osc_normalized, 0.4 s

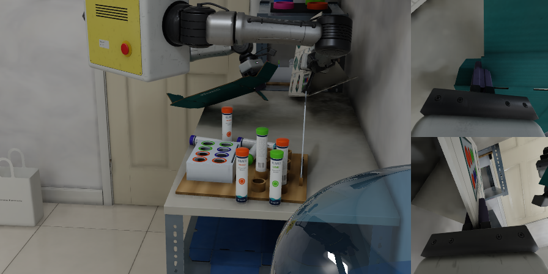R 628 -214 1067, 65 69 -33, -68 72 16, 3. L 536 -58 979, -3 -56 -83, -99 -12 11, 0. Base. Camera -1097 -1389 1528, 67 66 -34, 70 -71 0

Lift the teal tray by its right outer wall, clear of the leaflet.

[-0.115, -0.112, -0.081, 0.097, 0.005, -0.008, 1.00, 0.000, 0.000, 0.000, 0.000, 0.000, 0.000, 1.00, 0.000, 0.000, 0.000]
